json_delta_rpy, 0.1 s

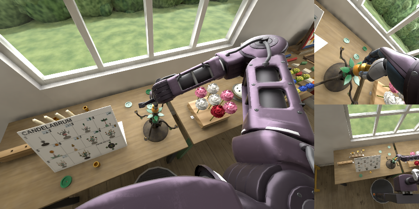R 429 -64 305, -9 -3 -100, 99 9 -9, 22, tips 15 23 104, 21 56 105, 5 57 105, -8 36 47, -18 35 42. Base. Camera 122 -15 757, 56 -11 -82, -19 -98 0

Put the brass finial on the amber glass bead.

{"arm": {"position": {"x": 0.3, "y": 0.4, "z": -0.4}, "rotation": {"roll": 0.0, "pitch": 0.6, "yaw": 7.4}, "grip": 0.35, "thumb": {"thumb_x": -0.3, "thumb_y": -1.8, "thumb_z": 0.2}, "index": {"index_x": 0.2, "index_y": 1.8, "index_z": 0.1}, "middle": {"middle_x": 0.0, "middle_y": 1.5, "middle_z": 0.2}}}
